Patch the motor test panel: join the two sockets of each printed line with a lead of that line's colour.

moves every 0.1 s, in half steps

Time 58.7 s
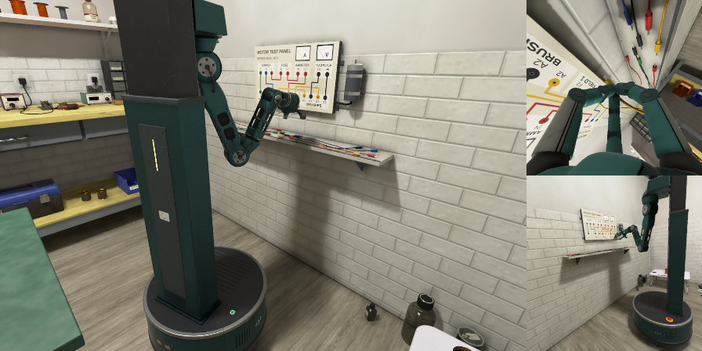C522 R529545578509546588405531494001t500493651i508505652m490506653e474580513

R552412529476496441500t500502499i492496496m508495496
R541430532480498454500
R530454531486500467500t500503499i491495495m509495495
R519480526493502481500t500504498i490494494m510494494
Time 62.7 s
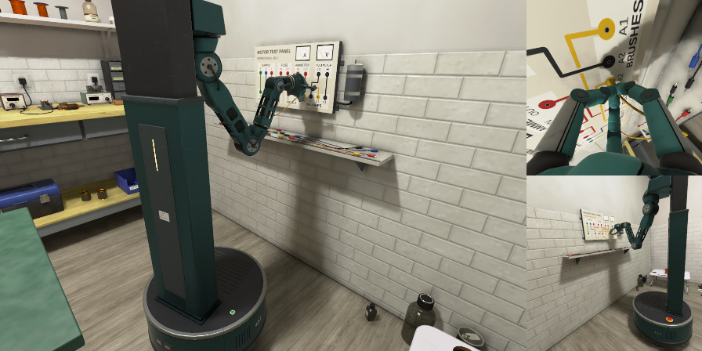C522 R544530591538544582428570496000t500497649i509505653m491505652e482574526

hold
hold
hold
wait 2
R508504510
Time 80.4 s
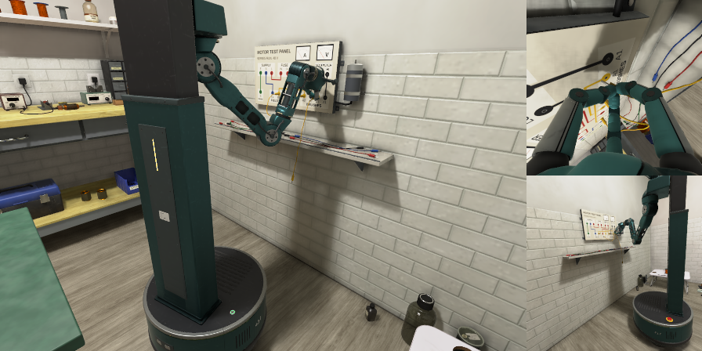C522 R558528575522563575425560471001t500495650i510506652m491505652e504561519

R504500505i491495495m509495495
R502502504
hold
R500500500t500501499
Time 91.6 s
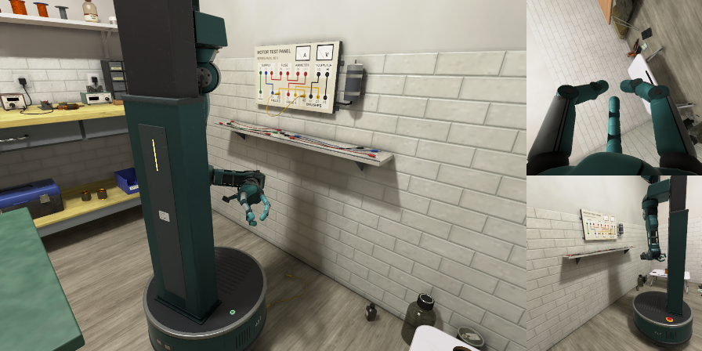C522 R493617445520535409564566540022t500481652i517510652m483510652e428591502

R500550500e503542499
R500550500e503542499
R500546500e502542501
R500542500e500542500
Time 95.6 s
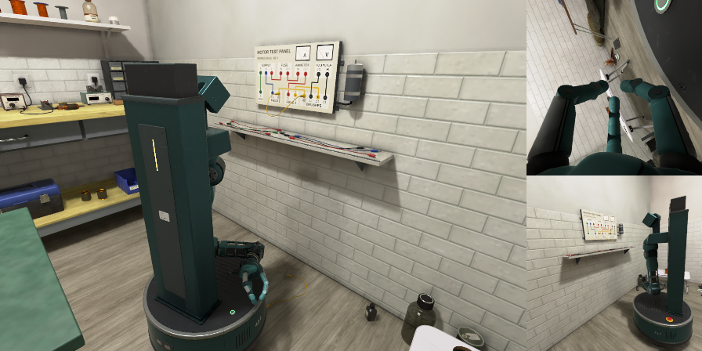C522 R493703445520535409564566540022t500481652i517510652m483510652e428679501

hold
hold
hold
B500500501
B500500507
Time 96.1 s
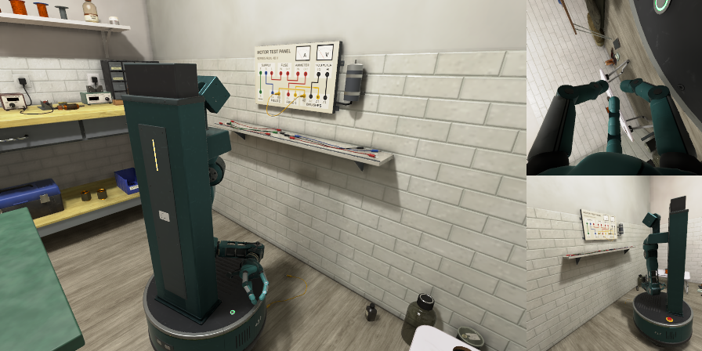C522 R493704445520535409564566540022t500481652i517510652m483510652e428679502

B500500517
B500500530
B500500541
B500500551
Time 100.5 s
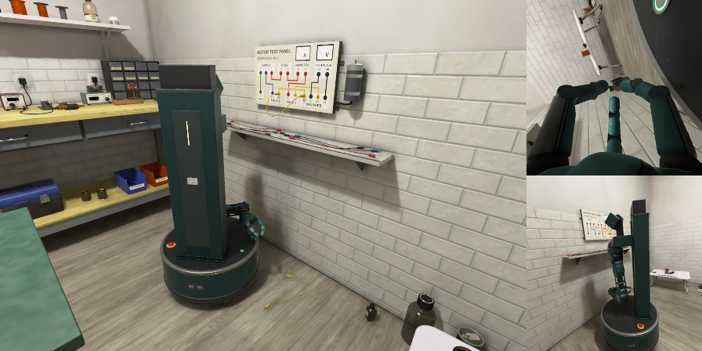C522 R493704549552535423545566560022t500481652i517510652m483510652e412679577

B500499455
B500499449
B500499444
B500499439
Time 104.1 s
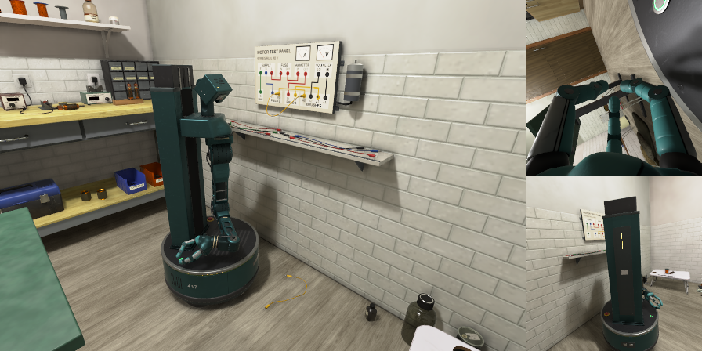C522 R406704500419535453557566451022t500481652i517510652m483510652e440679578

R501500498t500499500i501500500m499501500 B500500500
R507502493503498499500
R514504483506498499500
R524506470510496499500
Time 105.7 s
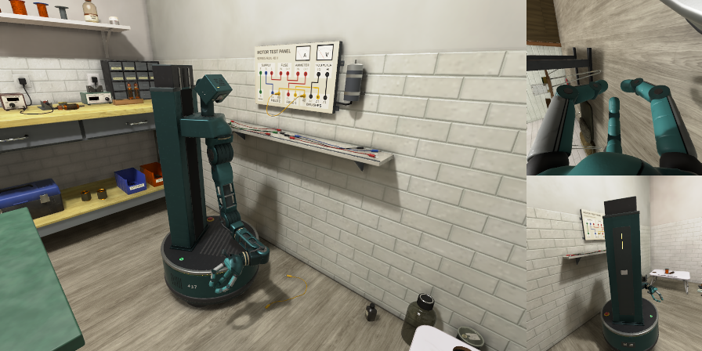C522 R450720475435561456566575506024t500480652i518510652m482510652e457679549

R571546513525482495500
R570546517523482494500
R571544520520484494500
R571542523519486496500
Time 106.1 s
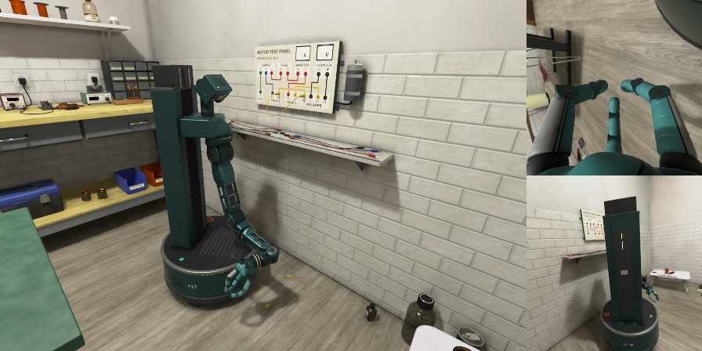C522 R464729479441569459566571524024t500480652i518510652m482510652e463678547

R574538522520488494500
R575536525519488493500
R572534528517488492500
R571532534514490493500
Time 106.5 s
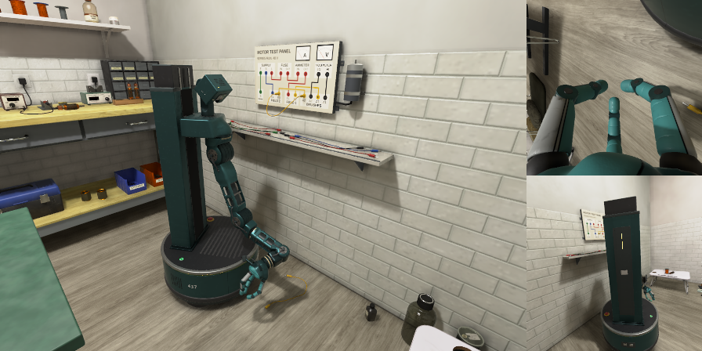C522 R480737484447577463566564539024t500480652i518510652m482510652e472675545

R569530540513490492500
R565530547511490490500
R559530553511492490500
R555530558511492490500
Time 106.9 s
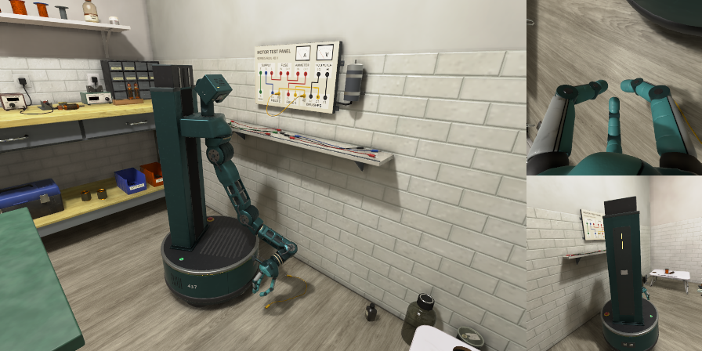C522 R494744494454582466566557549024t500480652i518510652m482510652e480673546

R553528561509490489500
R547524559508490491500
R542520556507492493500
R534516546505494492500
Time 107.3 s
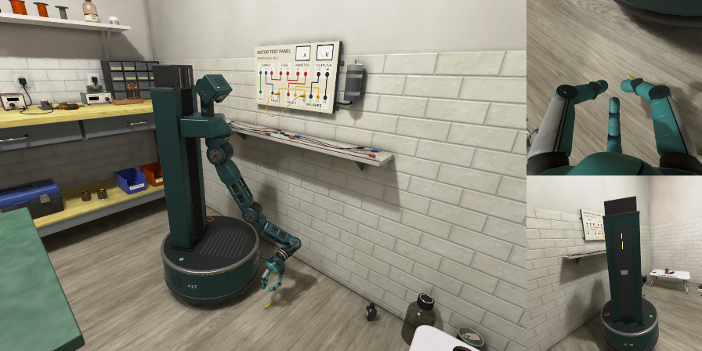C522 R504749507461587468566550556024t500480652i518510652m482510652e486671550

R526512534504494493500
R512506518
hold
R500500500
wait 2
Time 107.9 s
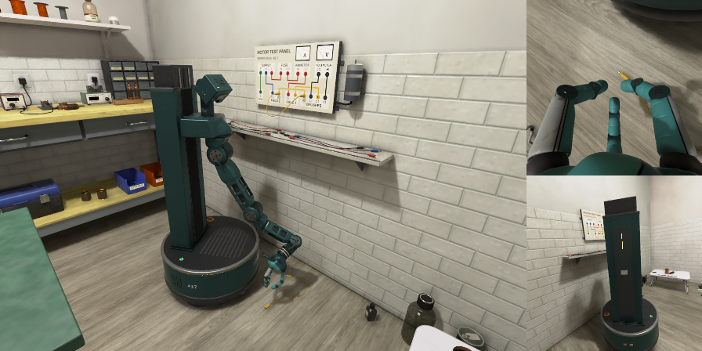C522 R508751512465588469566547559024t500480652i518510652m482510652e487671552

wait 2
R500504500e500504500
R500516500e500516500
R500532500e500532500
R500544500e506538499
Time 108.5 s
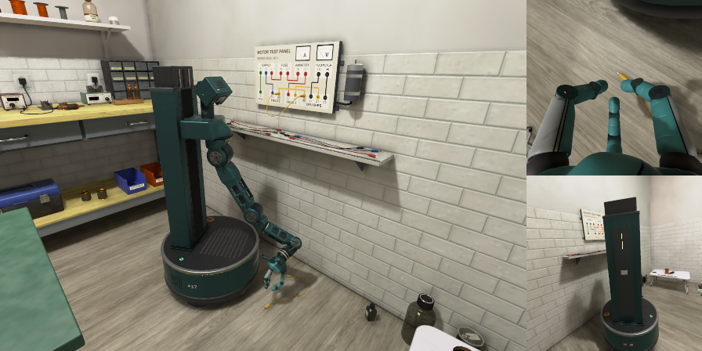C522 R508754512465588469566547559024t500480652i518510652m482510652e487674552

R502554501e517534497
R502552501e511536498
R500544500e500544500
R500540500e496544499
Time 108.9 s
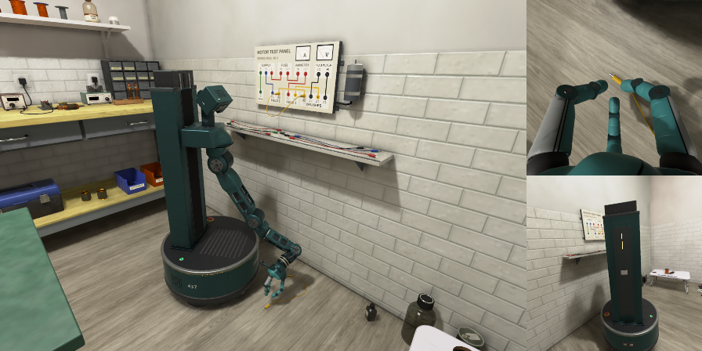C522 R508764512465588469566547559024t500480652i518510652m482510652e489682552

R500542500e498542499
R500536500e492548502
R500520500e483544503
hold
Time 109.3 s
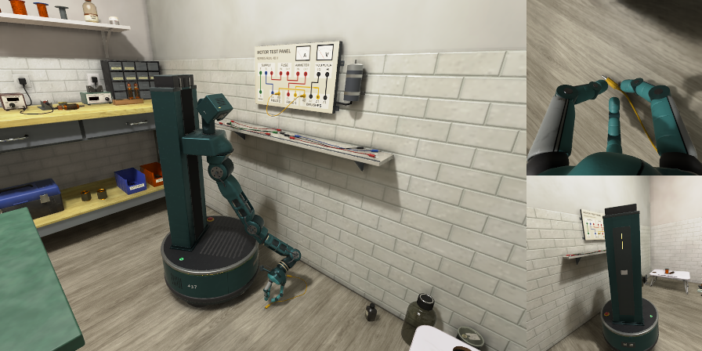C522 R508772512465588469566547559024t500480652i518510652m482510652e487692552

hold
hold
hold
hold
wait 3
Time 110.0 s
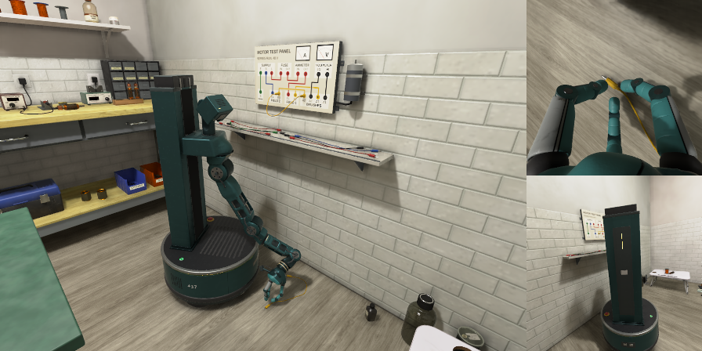C522 R508772512465588469566547559024t500480652i518510652m482510652e487692552

R498502492t500501500i499499500m502499500
R495504485t500504498i495497497m506496497
R494504480500502500500t500501500i499499500m501499500
R493504478t500503499i496498499m504498498
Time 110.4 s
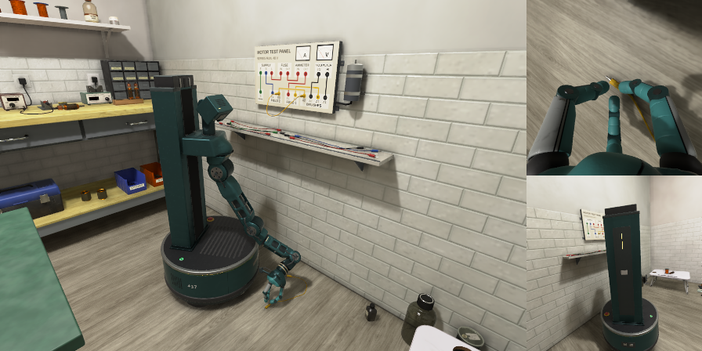C522 R507773508465588469566547558018t500482651i515509651m485508651e487691551

R494502487t500505498i493496497m507496497
R496502495t500498501i502501501m498501501
hold
R500500500t500496502
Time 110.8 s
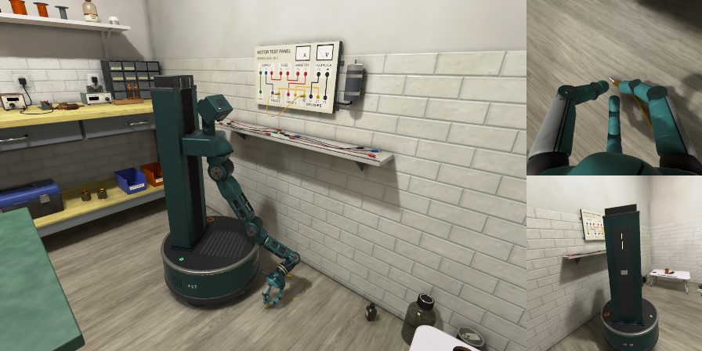C522 R506773507465588469566547558019t500481652i515509652m485509652e487691550

hold
R500510500e499512502
R500524500e497526501
R500532500e497536501
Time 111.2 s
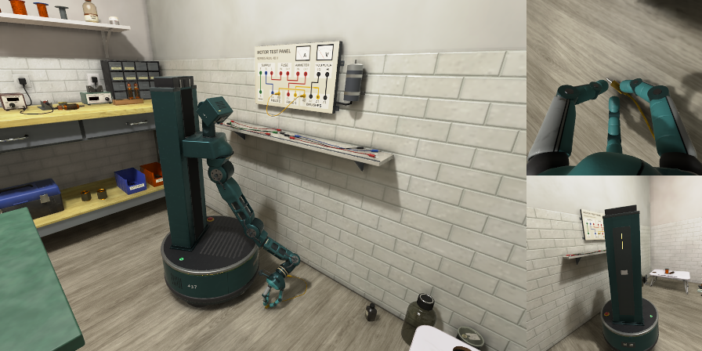C522 R506775507465588469566547558021t500481652i516509652m484509652e487694550

R500528500e499530502
R500514500e500516500
hold
Ri501501501m498501501
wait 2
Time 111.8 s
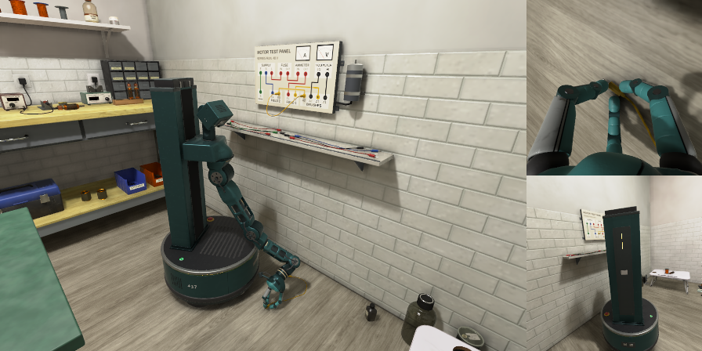C522 R506779507465588469566547558020t500480653i516509652m485509652e487698550

R499508502t500505500i497499501m503499501
R499512502
R499512502t500505500i497498501m503498501
R497512501t500501500i501501501m499501501
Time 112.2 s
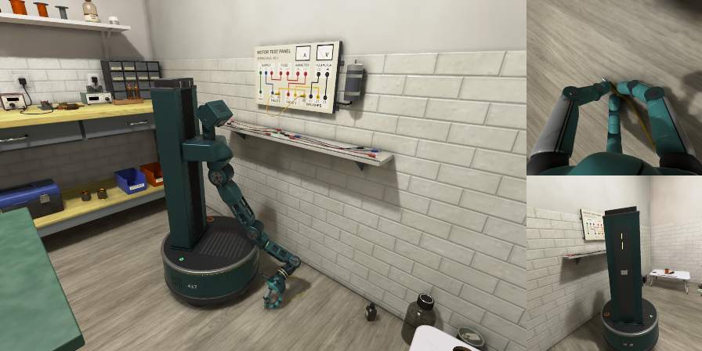C522 R507779507464588469566547558011t500486653i512507652m488507652e488697550

Rt500505497i495497497m505497497
R496512502t500511494i487493492m513493492
Rt500515491i482489488m519489488
Rt500518489i479488486m521488486
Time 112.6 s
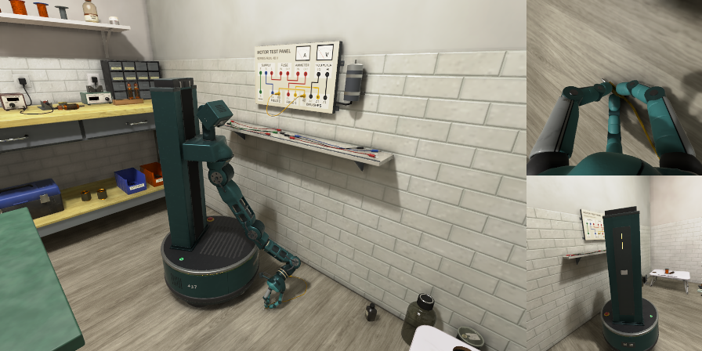C522 R507779507464588469566547558008t500487651i511506650m490506650e489697550

Rt500519489i478487485m522487485
Rt500520488i477487484m523487484
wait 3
R497504501e498496499
R497494501e498486499
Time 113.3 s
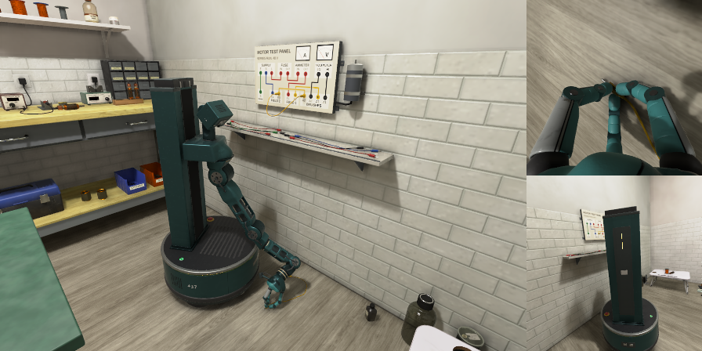C522 R507779507465588469566547558007t500488651i510506650m490506650e489697550

R497478501e500470500
R499460502e493464503
R500448500t500514492i478488485m521488485e485466505
R500450500t500511493i479488486e486466503
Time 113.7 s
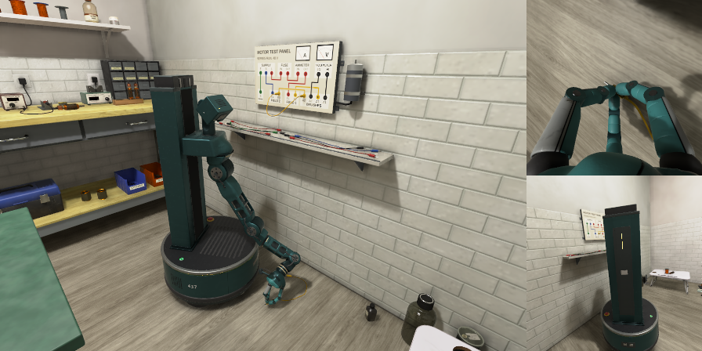C522 R507772507465588469566547558002t500494648i510506650m491505650e487691550

R499460502i480488486m520489486e497460501
R500464500e503458499
R500462500t500509494i481489487m519489487e503458499
R500460500i482489488m518490488e500458500
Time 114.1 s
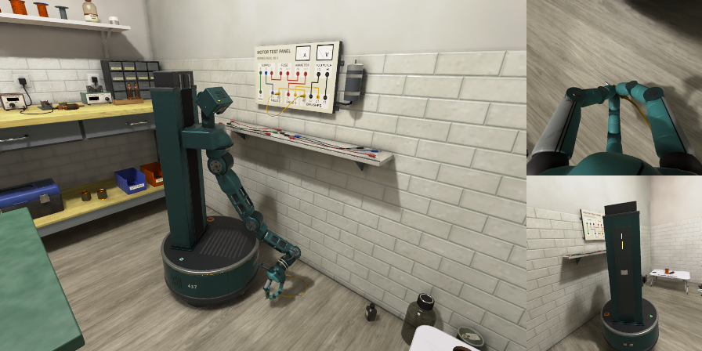C522 R507764507465588469566547558002t500494648i510506650m490506650e487682550

R500458500t500508495i483490488m517490488e497460501
R500460500i483490489m517490489e497460501
R500464500t500507496e503458499
R500474500i484491489m516491489e514452497
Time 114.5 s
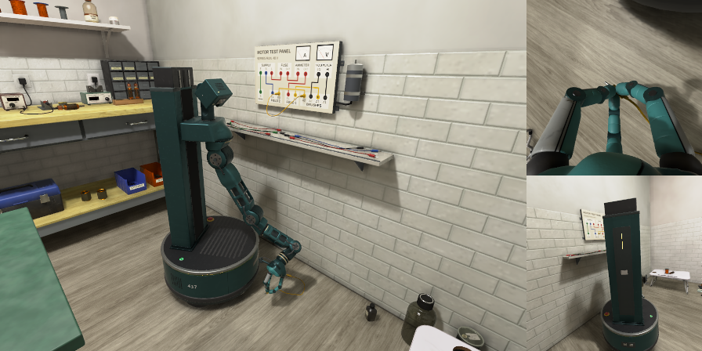C522 R506755507465588469566547558002t500494648i510506650m490506650e487674550

Ri484491490m515491490e515464495
Rt500506496i485491490
hold
R500498500i486492491m514492491
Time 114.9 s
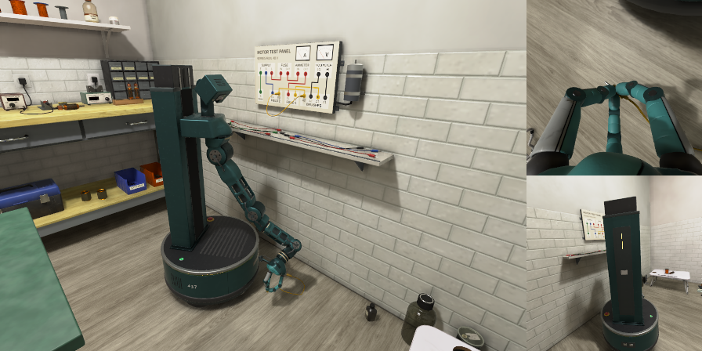C522 R506753507465588469566547558003t500494648i510506650m490506650e489669550

hold
hold
hold
hold
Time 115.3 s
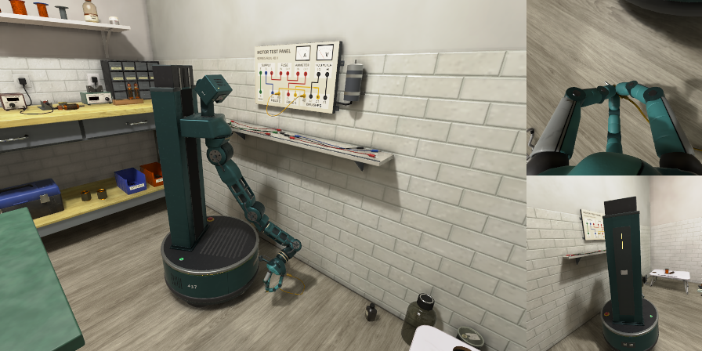C522 R506753507465588469566547558003t500494648i510506650m490506650e489669550

hold
hold
hold
R500510500e500508500
R500524500e500524500
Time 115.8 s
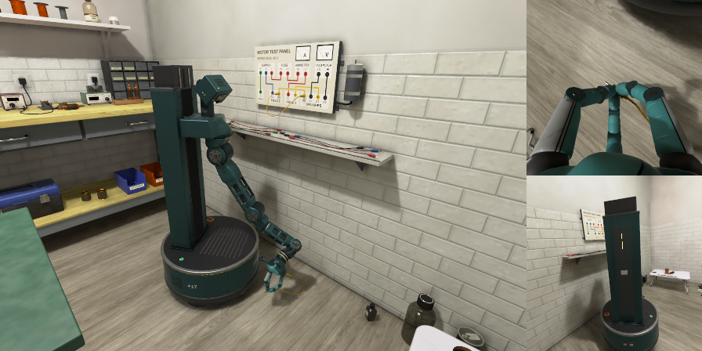C522 R506754507465588469566547558003t500494648i510506650m490506650e489670550

R500540500e501536498
R501550498e511536498
R501556498e520532494
R502552501e512536496
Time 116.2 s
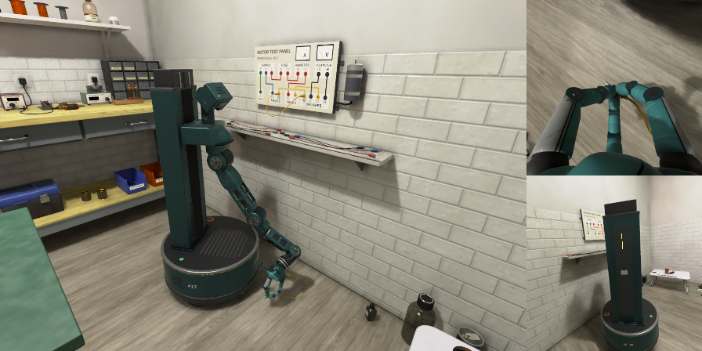C522 R506764507465588469566547558003t500494648i510506650m490506650e491677549

R502546501e500544500
R500544500e494548501
R500544500e497546501
R500542500e492550502
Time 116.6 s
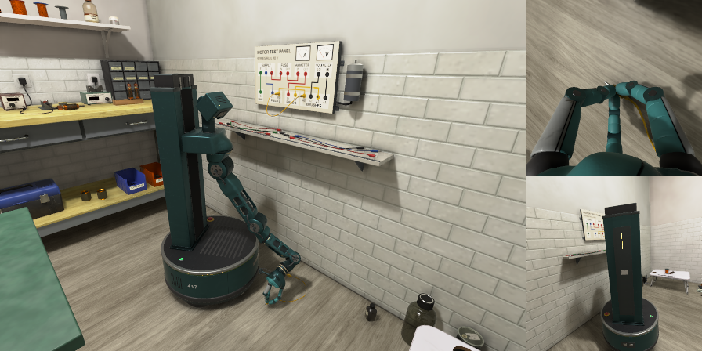C522 R506774507465588469566547558003t500494648i510506650m490506650e492687549

R500530500e477558506
R500516500e480538506
Re493510500
hold
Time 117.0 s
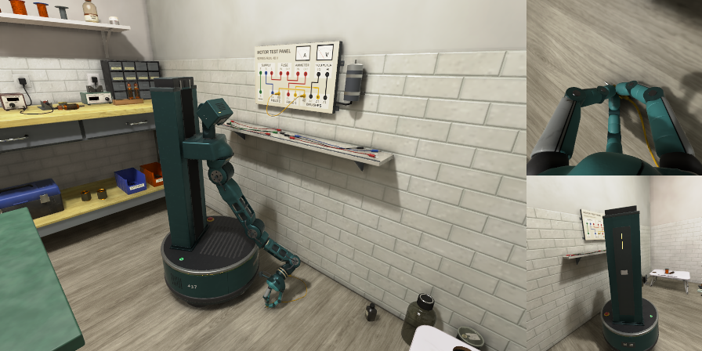C522 R506778507465588469566547558003t500494648i510506650m490506650e489695550

hold
R500500500
hold
hold
R494498501499496502500
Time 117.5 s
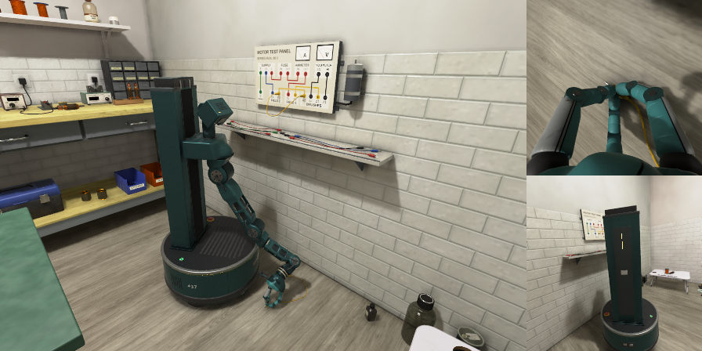C522 R507778507465588469566547558003t500494648i510506650m490506650e489694550

R489496502498494503500
R491496503498496503500
hold
hold
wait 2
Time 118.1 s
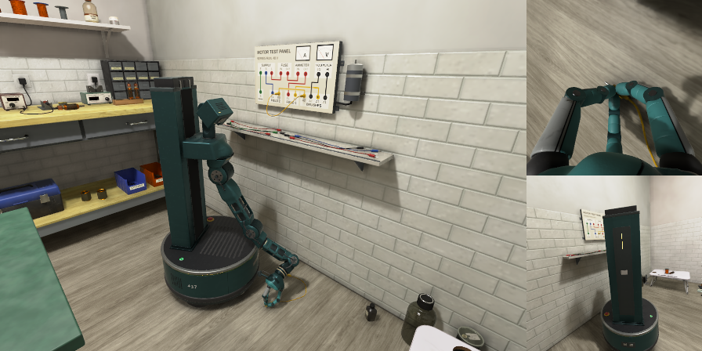C522 R505777508464587467564549559003t500494648i510506650m490506650e486696551

R501496503490492508500
R501494503483486515500
R501494503487488513500
hold
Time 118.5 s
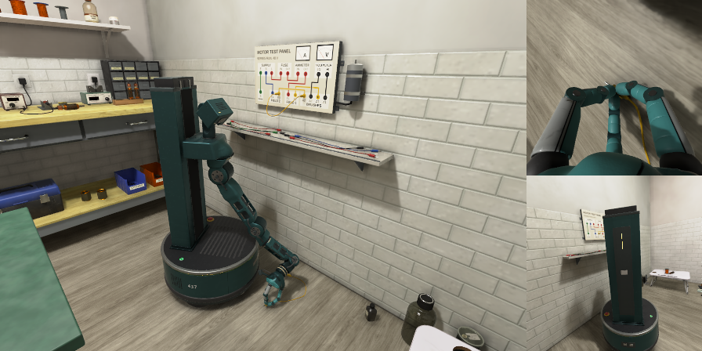C522 R505776508460581457556558559003t500494648i510506650m490506650e492693552

hold
hold
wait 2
R500506500e503502499
R500514500e503510499
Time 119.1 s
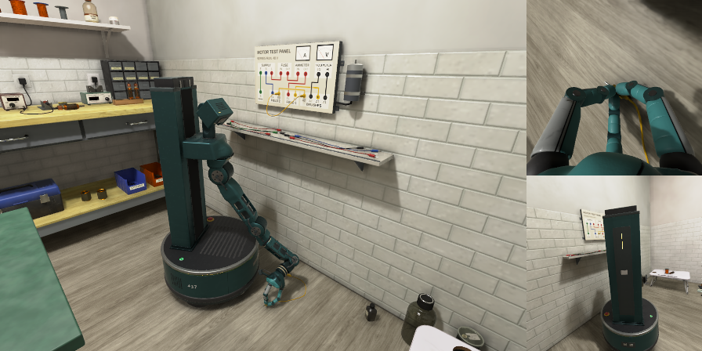C522 R505776508460581457555559559003t500494648i510506650m490506650e492693552

R500516500e500516500
hold
hold
Ri485492490m515492490
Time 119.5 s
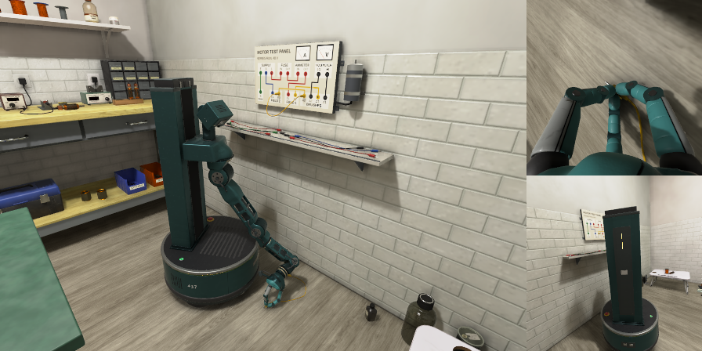C522 R505778508460581457555559559003t500493649i510506650m490506650e492695552

hold
hold
R500504500i486492491
R500504500501502498500t500501499i491495495m509495495
Rt500490504i501501500m499501500
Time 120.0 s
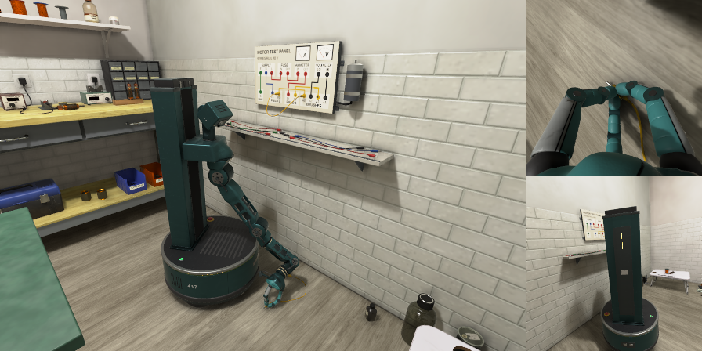C522 R505778508460581457556559559001t500495647i510506650m490506650e493694552

Rt500485505i507504502m493504502
Ri508505502m492505502
Ri509505503m491505503
Ri505503502
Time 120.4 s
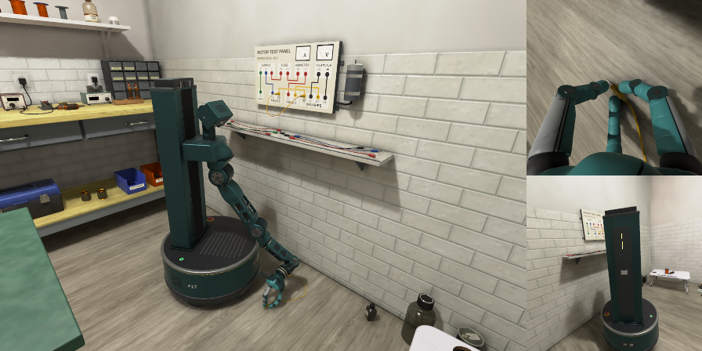C522 R505779508460581458556558559020t500481652i515509651m485509652e493694552

hold
Rm495503501
Ri504503502m495503502
R506502506
R510502511503500499500i505503502
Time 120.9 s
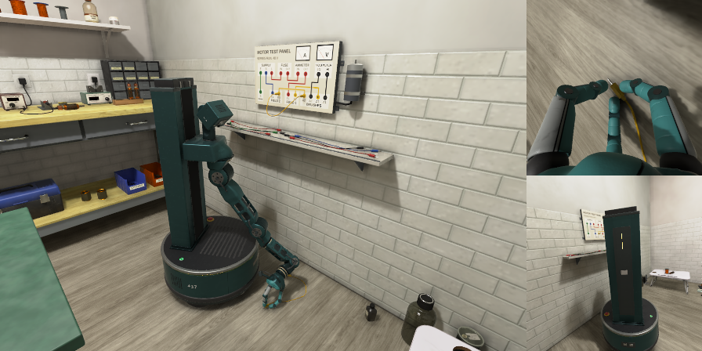C522 R505778508460581457556558559022t500480652i516509652m483510652e494693552

R510502511m495503502
Ri505503502
hold
hold
hold
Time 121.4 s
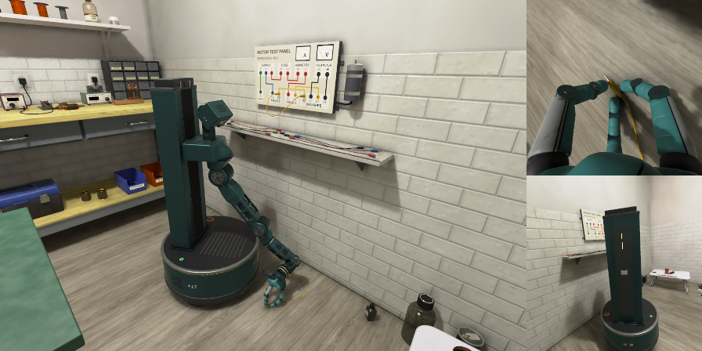C522 R507778509460582458556558559023t500480652i517510652m483510652e496692552

R498508499505504496500i505503502m495503502
R498510496508508491500t500502500i501500501m499500501
R498512496507506493500t500505500i497498501m502499501
R498512499m502499501
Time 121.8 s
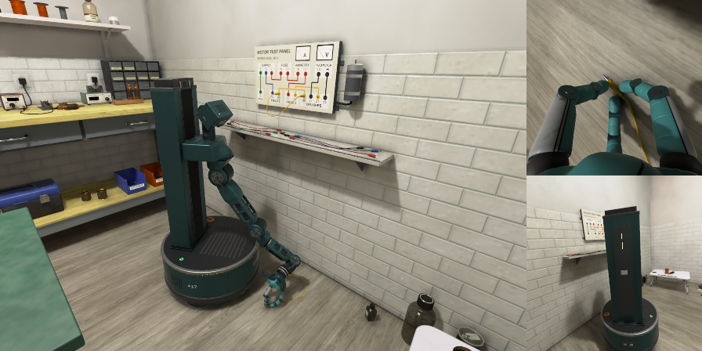C522 R507779509462585463561553559018t500482652i515508651m485509651e492695552

R494512501t500505500i498499501m502499501
Ri498499501m501499501
Rm501499502
Rt500504498i497498499m502499499
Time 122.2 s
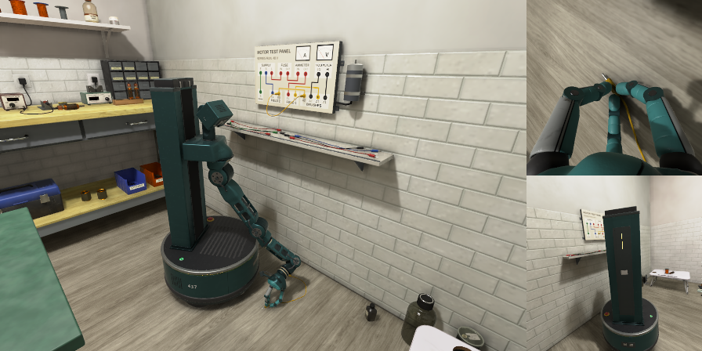C522 R507779509462585463561553559009t500486653i510506651m489507651e493694551

Rt500506497i496497498m504498498
hold
hold
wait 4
R493502500e501494498
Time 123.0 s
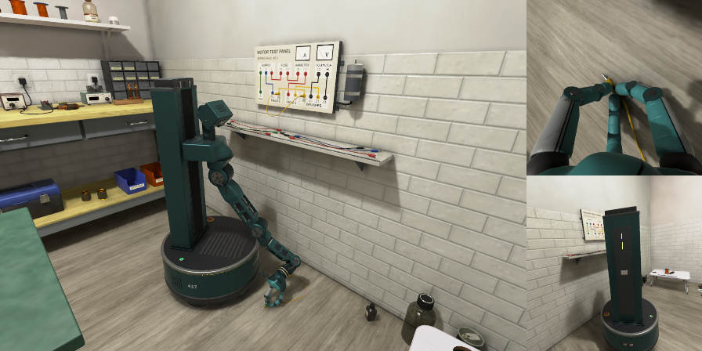C522 R507779509462585462561553559008t500487652i510506651m489506650e494694551

R493490500e501482498
R496474499e501468498
R500464500e501462498
R500468500t500502499i497498498m503498499e500468500
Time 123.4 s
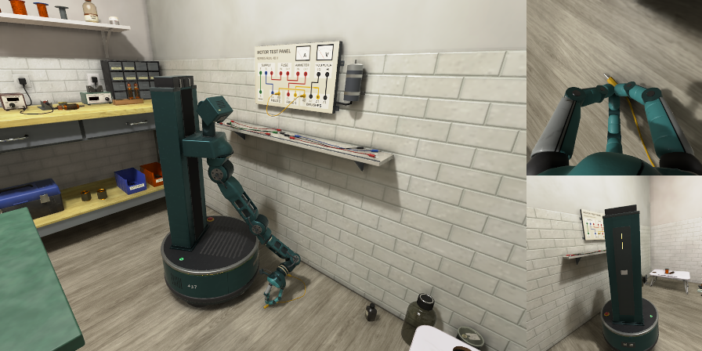C522 R507775509462585463561553559001t500492650i508504650m492505649e494688551

Rt500496502i503502502m496502503
Rt500498501i501501501m498501501
Rt500504499i495497498m505497498
Rt500509495i488493493m511493493
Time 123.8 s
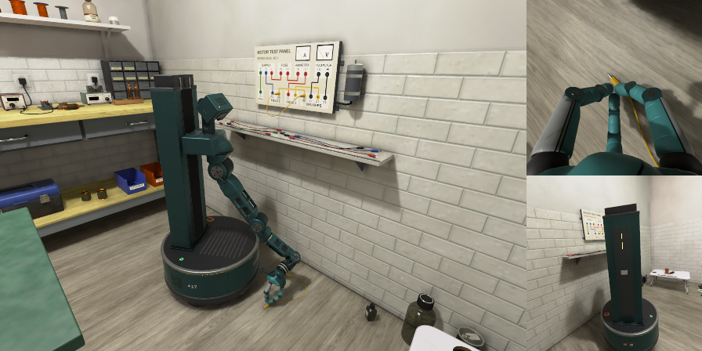C522 R506773509462585463561553559002t500491651i508504650m491505650e494686551

Rt500497502i503502502m497501502
Rt500496502i504502502
Rt500495502i505503502m494503503
Rt500493500i507504501m494504501
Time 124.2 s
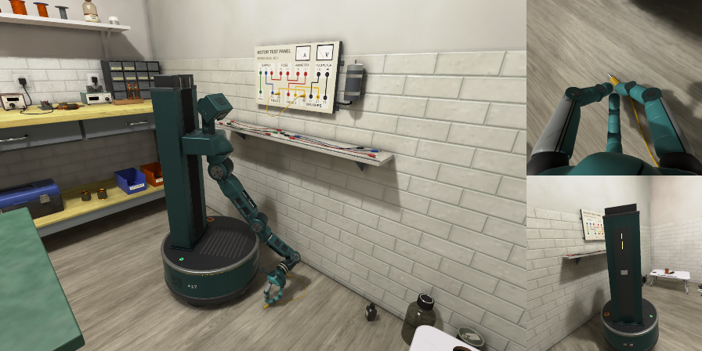C522 R506773509462585463561553559007t500488652i510506652m489506652e494686551

Rt500492501i507504501m494504501
Rt500494500
Ri503502500
Ri502501500
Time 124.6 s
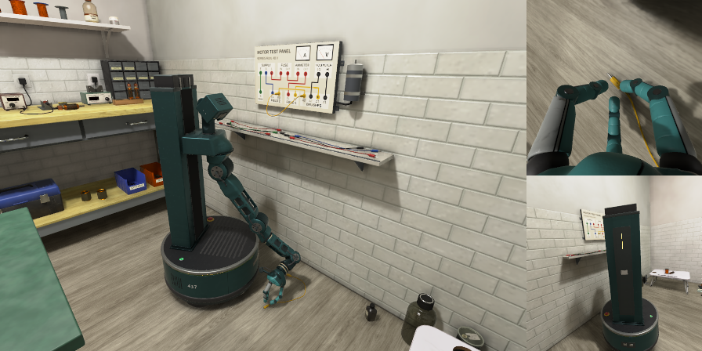C522 R506773509462585463561553559023t500480652i517510652m483510653e494686551

Rt500499500
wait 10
R494494491500510500500
R489490483500516500500
R493492486500512500500
